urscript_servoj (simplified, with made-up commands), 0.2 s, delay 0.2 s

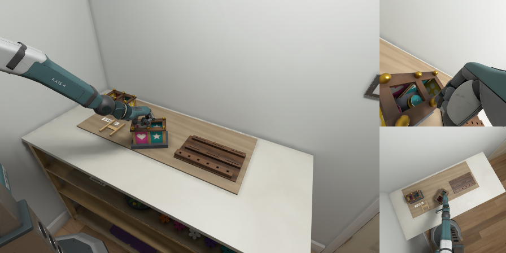R joints 95 31 109 -13 0, 18 -624 142, -2 -27 -96, -9 -96 27, 0, tips 21 44 80, 17 49 125, 6 44 75. Torso joints 604. Base. Camera -655 -270 724, 58 -53 -62, -65 -76 4
servoj([1.6628, 0.5354, 1.9105, -0.2204, 0.0047])
rq_move(255)
set_thumb([0.021, 0.044, 0.080])
set_index([0.017, 0.049, 0.125])
set_middle([0.006, 0.044, 0.075])
set_torso([0.604])
set_base([0.000, 0.000, 0.0000])

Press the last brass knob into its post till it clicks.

servoj([1.6655, 0.3573, 2.0277, -0.1490, 0.0017])
set_thumb([0.021, 0.045, 0.080])
set_index([0.017, 0.048, 0.125])
set_middle([0.006, 0.044, 0.074])
set_base([0.000, 0.000, -0.0002])
